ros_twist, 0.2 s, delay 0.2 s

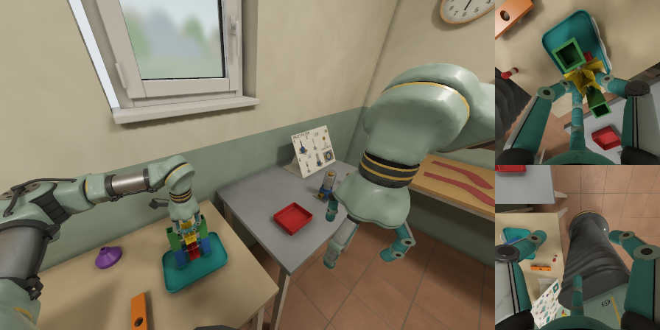R 345 -126 409, 2 0 -100, -95 -31 -2, 104, tips 0 -60 147, 52 30 146, -52 30 147. L 450 297 211, 3 7 -100, 73 68 7, 19, tips 0 38 146, 7 -3 146, -5 -3 146. Base. Head 12 30. Camera 115 19 687, 85 17 -50, 20 -98 0

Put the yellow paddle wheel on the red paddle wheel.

right_twist: {linear: {x: 0.000, y: 0.000, z: 0.000}, angular: {x: 0.00, y: 0.00, z: 0.00}}
right_gripper: {position: 0.104}
right_thumb: {thumb_x: 0.000, thumb_y: 0.000, thumb_z: 0.000}
right_index: {index_x: 0.000, index_y: 0.000, index_z: 0.000}
right_middle: {middle_x: 0.000, middle_y: 0.000, middle_z: 0.000}
left_twist: {linear: {x: 0.000, y: 0.000, z: 0.000}, angular: {x: 0.00, y: 0.00, z: 0.00}}
left_gripper: {position: 0.028}
left_thumb: {thumb_x: 0.000, thumb_y: 0.140, thumb_z: 0.024}
left_index: {index_x: 0.086, index_y: -0.063, index_z: 0.046}
left_middle: {middle_x: -0.086, middle_y: -0.068, middle_z: 0.050}
cmd_vel: {linear: {x: 0.000, y: 0.000}, angular: {z: 0.00}}
head: {pan: 0.00, tilt: 0.00}
